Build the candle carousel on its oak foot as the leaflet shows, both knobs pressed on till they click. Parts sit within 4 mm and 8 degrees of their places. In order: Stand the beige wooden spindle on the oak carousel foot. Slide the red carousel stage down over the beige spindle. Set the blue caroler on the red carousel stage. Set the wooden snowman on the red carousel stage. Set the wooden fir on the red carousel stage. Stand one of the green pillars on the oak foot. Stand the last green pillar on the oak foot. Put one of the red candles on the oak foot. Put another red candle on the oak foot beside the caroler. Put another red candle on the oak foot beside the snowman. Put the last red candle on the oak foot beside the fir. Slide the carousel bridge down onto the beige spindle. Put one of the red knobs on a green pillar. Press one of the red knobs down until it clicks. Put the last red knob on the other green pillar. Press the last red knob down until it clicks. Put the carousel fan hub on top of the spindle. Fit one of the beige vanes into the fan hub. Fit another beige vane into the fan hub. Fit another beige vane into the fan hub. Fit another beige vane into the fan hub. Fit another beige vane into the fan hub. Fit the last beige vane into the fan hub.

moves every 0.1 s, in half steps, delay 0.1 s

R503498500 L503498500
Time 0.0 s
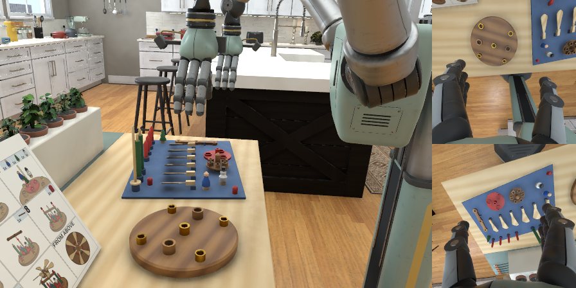C520 R512547538500600500477500403126t500425645i523574647m500574647r477574647e571462581 L492542432500600499523501597126t500576645i523426647m500426647r477426647e534458370

Ri500503499r500503499
Ri500511495r500511495
Ri500517491r500517491
Ri500521487r500521487
Ri500517489r500517489
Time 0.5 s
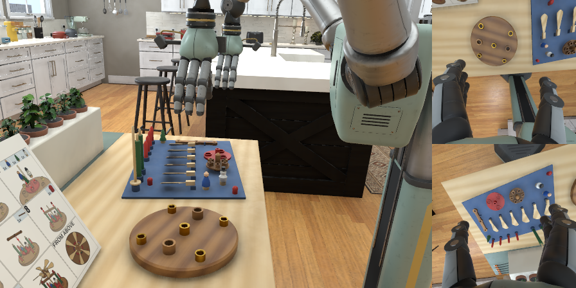C520 R512547538500600500477500403126t500425645i523583643m500574647r477583643e571462581 L492542432500600499523501597126t500576645i523426647m500426647r477426647e534458370

Ri500512492r500512492
Ri500508494r500508494
hold
hold
Rt500504500m500496500 L500500487
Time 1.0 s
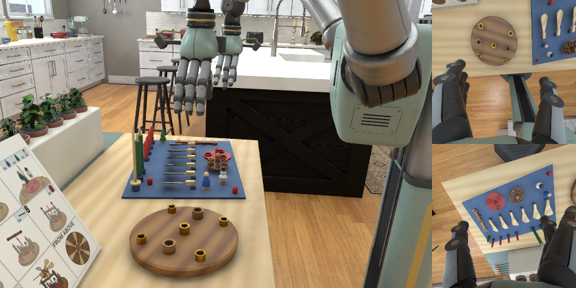C520 R512547537500600500477500403126t500424645i523602630m500574647r477602630e571462581 L492542432500600499523501597126t500576645i523426647m500426647r477426647e534458370

Rt500507500m500493500 L498500466
Rt500510500m500490500 L497498445
Rt500511500m500490500 L496498429
Rt500509500m500490500 L495500434
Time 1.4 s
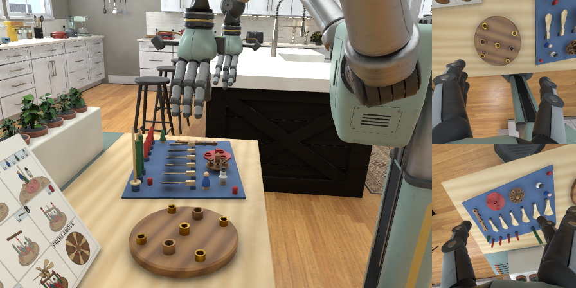C520 R512547538500600500477500403118t500431645i523603629m500566647r477603629e571462581 L491542426500600499523501597126t500576645i523426647m500426647r477426647e536460365

Rt500508499m500490499 L497500455
R502500501t500506499m500489499 L500498477
Rt500506500m500489500
Rt500507500m500489500
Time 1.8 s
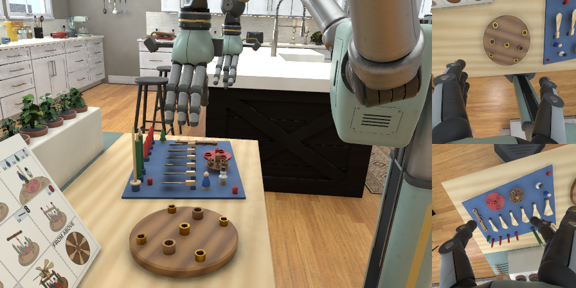C520 R512547537500600500477500403095t500441645i523603629m500554646r477603629e571462581 L490542415501600500523500597126t500576645i523426647m500426647r477426647e539464359

Rt500508500m500489500
Rt500509500m500488500
Rt500509500m500488500
Rt500509500m500488500 L503498500
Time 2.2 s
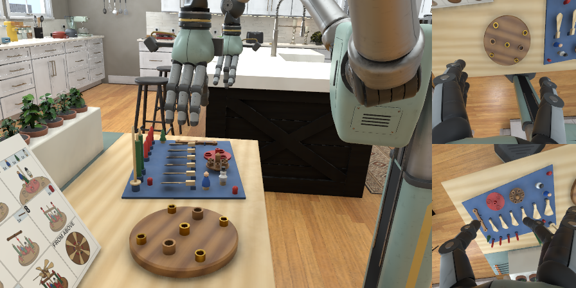C520 R512547538500600500477500403077t500447645i523603629m500542646r477603629e571462581 L490542415500600499523501597126t500576645i523426647m500426647r477426647e539463359

R504498501t500509500m500495500 L503496500
Rt500509500m500495500
Rt500509500m500497500
R503498500t500510500
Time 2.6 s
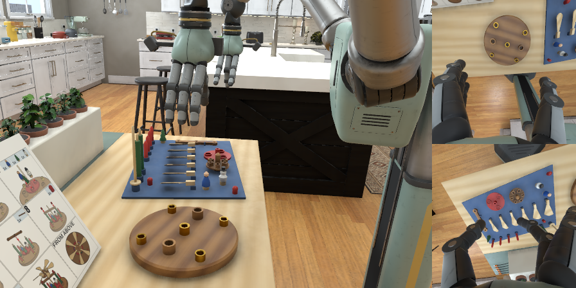C520 R512547537500600500477500403057t500457645i523603629m500531647r477603629e572462581 L490541415501600499523501597126t500576645i523426647m500426647r477426647e539463359

Rt500507500m500499500
Rt500509498i500499501m500485496r500499501
R503494500t500502499i500500499m500499500r500500499 L503494500e502490504
R503482500t500503500e498484499 L504482501e502478504
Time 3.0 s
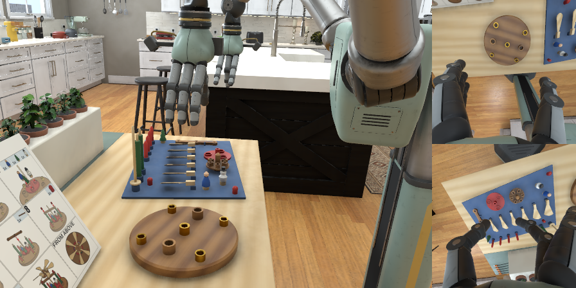C520 R512547537500600500477500403042t500467645i523603629m500526646r477603629e572462581 L490541415500600499523501597126t500576645i523426647m500426647r477426647e539463359

R503468500i500501499r500501499e498470499 L504468501e500468503
R504458501i500504497r500504497e498462499 L503458500e498460503
R503450500e500456497 L503448500e499454504
R502450501t500501500i500502498r500502498e500456497 L502450501e499456504
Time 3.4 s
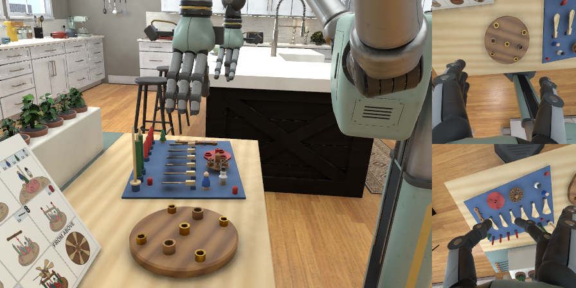C520 R512542537500600500477500403040t500469645i523600632m500527646r477600632e572457581 L490537415500600499523501597126t500576645i523426647m500426647r477426647e540457359

R502456501e497460498 L502456501e498458503
R502460501e496462499 L503460500e496460502
R502460501e496460499 L503458500e497458500
R503456500e498458499 L503456500e498458503
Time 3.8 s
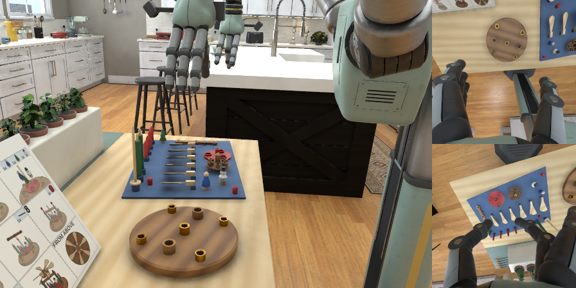C520 R512531537500600500477500403040t500470645i523603629m500527646r477603629e572447581 L490525415500600499523501597126t500576645i523426647m500426647r477426647e540447360

R503458500e498460499 L503458500e498458503
R503458500e497460498 L503458500e498460503
R503460500e496462499 L502460501e496460502
R503460500e497462500 L502460501e496460502
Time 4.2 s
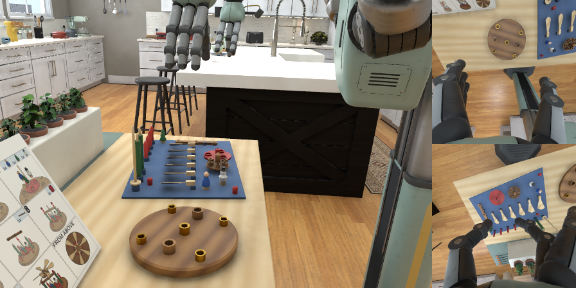C520 R512522537500600500477500403040t500470645i523603629m500527646r477603629e572438581 L490516415500600499523501597126t500576645i523426647m500426647r477426647e540438360

R502460501e497460500 L503460500e496460502
R503460502e497460500 L504460501e496458502
R504466501e494462501 L504464501e494460501
R503478500e494470501 L503476500e494470501
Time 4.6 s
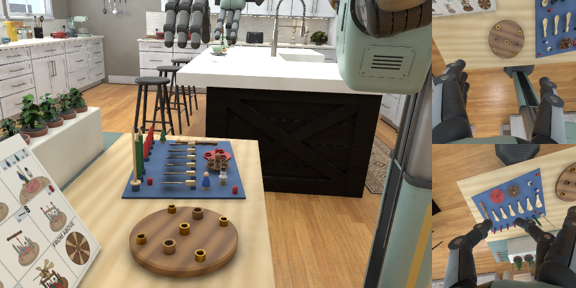C520 R512513537500600500477500403040t500470645i523603629m500527646r477603629e572429581 L490508415500600499523501597126t500576645i523426647m500426647r477426647e540430360

R503490500e496486499
hold
hold
hold
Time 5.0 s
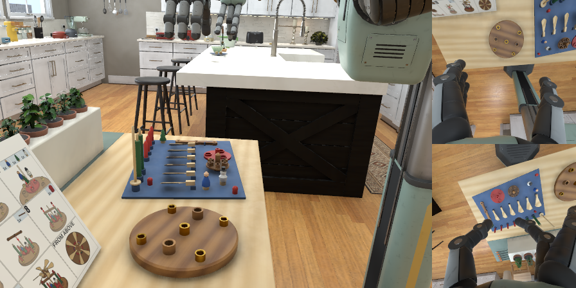C520 R512511537500600500477500403040t500470645i523603629m500527646r477603629e572426581 L490505415501600499523501597126t500576645i523426647m500426647r477426647e540426359

L504496501
B500500501
B499501508
B497502521
